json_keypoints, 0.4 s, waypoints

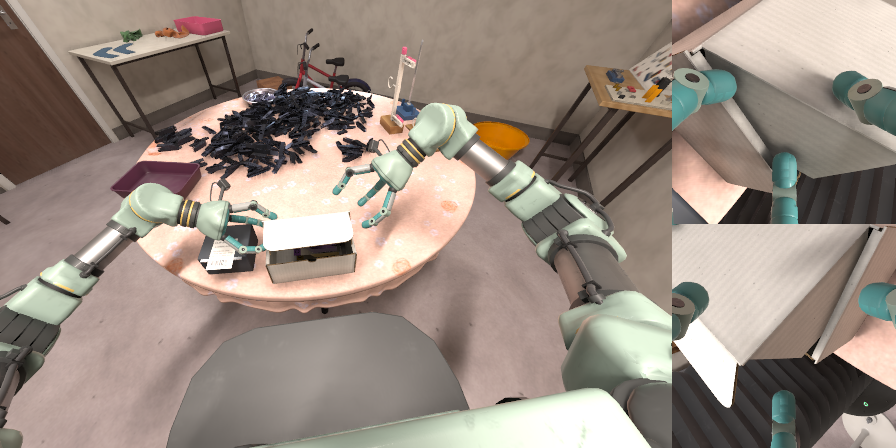R 509 -115 180, -11 69 -72, -25 -72 -65, 98, tips 0 -57 146, 49 29 147, -49 28 147. L 513 106 123, 1 -89 -45, 11 -45 89, 67, tips 0 41 147, 36 -20 147, -36 -21 147. Base. Head -8 48. Camera 103 -11 579, 66 -9 -75, -14 -99 0
{"right": {"points": [521.5, -198.0, 266.1, 523.5, -73.0, 218.4, 494.1, -157.8, 141.4], "thumb": [0.0, -57.4, 146.4], "index": [49.3, 28.9, 146.5], "middle": [-49.2, 28.3, 146.5]}, "left": {"points": [511.8, 213.4, 177.6, 517.2, 86.8, 161.6, 508.0, 126.2, 84.4], "thumb": [0.0, 41.4, 147.2], "index": [36.3, -19.9, 147.0], "middle": [-36.4, -20.7, 146.9]}, "base": [0.0, 0.0, 0.000], "head": [-0.139, 0.839]}

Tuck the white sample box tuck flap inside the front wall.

{"right": {"points": [519.4, -135.7, 315.8, 518.3, -30.7, 232.6, 476.3, -133.7, 188.9], "thumb": [0.0, -57.9, 146.4], "index": [49.9, 29.3, 146.4], "middle": [-49.8, 28.7, 146.4]}, "left": {"points": [511.4, 212.7, 173.4, 517.2, 84.4, 160.5, 506.0, 127.4, 76.7], "thumb": [0.0, 41.5, 146.3], "index": [41.3, -33.3, 147.4], "middle": [-36.4, -20.5, 146.3]}, "base": [-0.1, 0.2, 0.000]}
